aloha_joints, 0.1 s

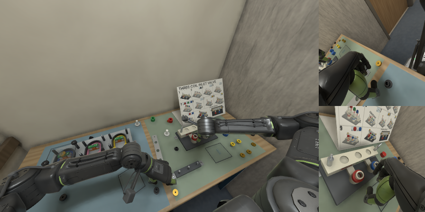R joints 83 79 -107 129 40 -89 118, 367 -401 926, 0 1 -100, 50 -86 0, 21, tips 17 22 106, 17 72 108, 7 43 74, -10 40 66, -22 39 60. L joints 65 15 -90 112 79 -58 -23, 246 -102 912, 0 0 -100, 45 89 0, 21, tips 17 -22 106, 17 -72 108, 7 -44 74, -10 -40 66, -21 -39 59. Torso joints 473. Base. Camera 103 -35 1455, 73 -29 -61, -37 -93 0
[1.138, 0.253, -1.575, 1.961, 1.380, -1.018, -0.401, 0.22, 0.017, -0.022, 0.106, 0.017, -0.072, 0.108, 0.007, -0.044, 0.074, -0.010, -0.040, 0.066, -0.021, -0.039, 0.059, 1.443, 1.384, -1.860, 2.259, 0.692, -1.553, 2.065, 0.22, 0.017, 0.022, 0.106, 0.017, 0.072, 0.108, 0.007, 0.043, 0.074, -0.010, 0.040, 0.066, -0.022, 0.039, 0.060, 0.473, 0.000, 0.000, 0.000]

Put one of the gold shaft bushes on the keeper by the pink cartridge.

[1.111, 0.069, -1.616, 1.798, 1.469, -1.046, -0.635, 0.22, 0.017, -0.022, 0.107, 0.016, -0.072, 0.108, 0.007, -0.044, 0.074, -0.010, -0.040, 0.065, -0.021, -0.039, 0.059, 1.408, 1.535, -1.847, 2.203, 0.692, -1.485, 2.046, 0.22, 0.017, 0.022, 0.107, 0.017, 0.072, 0.108, 0.007, 0.043, 0.074, -0.010, 0.040, 0.066, -0.021, 0.039, 0.060, 0.473, 0.000, 0.000, 0.000]
